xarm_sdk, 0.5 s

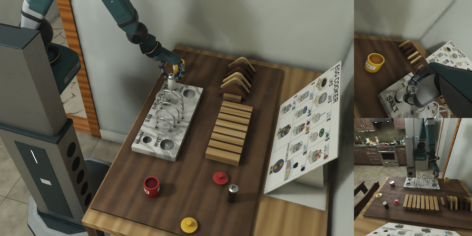R 223 -430 106, 0 -1 -100, 32 -95 1, 23, tips 16 27 124, 21 66 126, 4 66 126. Base. Camera -822 -804 1066, 64 22 -73, 32 -95 0
arm.set_servo_cartesian([223.3, -430.2, 105.8, 179.7, 0.0, 18.9])
arm.set_gripper_position(207)
arm.move_thumb(15.7, 27.3, 124.3)
arm.move_index(21.0, 65.8, 125.5)
arm.move_middle(3.5, 65.8, 126.0)
base.move(0.0, 0.0, 0.0)

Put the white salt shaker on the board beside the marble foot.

arm.set_servo_cartesian([221.5, -429.5, 100.1, 179.8, 0.1, 18.9])
arm.set_gripper_position(79)
arm.move_thumb(15.7, 35.0, 122.5)
arm.move_index(20.8, 61.9, 124.7)
arm.move_middle(3.8, 61.9, 124.8)
